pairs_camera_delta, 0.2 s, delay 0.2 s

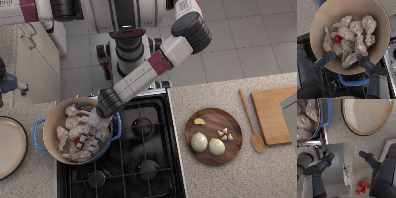R -511 -15 933, -20 38 90, -95 14 -27, 64, tips 0 -42 145, 23 103 129, 0 40 147, -23 103 129. L -215 100 976, -44 41 80, 20 -83 53, 53, tips 0 36 145, 23 -103 129, 0 -35 146, -23 -99 132. Camera 1100, 0 -34 -94

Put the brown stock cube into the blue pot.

R: position x=+0 y=+0 z=+0 grip=+1 thumb thumb_x=+0 thumb_y=+0 thumb_z=+0 index index_x=+0 index_y=-1 index_z=+0 middle middle_x=+0 middle_y=+0 middle_z=+0 ring ring_x=+0 ring_y=-1 ring_z=+0 | L: position x=+76 y=-30 z=-36 rotation rx=+0.3 ry=+0.1 rz=+0.1 grip=+17 thumb thumb_x=+0 thumb_y=+9 thumb_z=+0 index index_x=+0 index_y=+0 index_z=+0 middle middle_x=+0 middle_y=-8 middle_z=+0 ring ring_x=+0 ring_y=-4 ring_z=-4
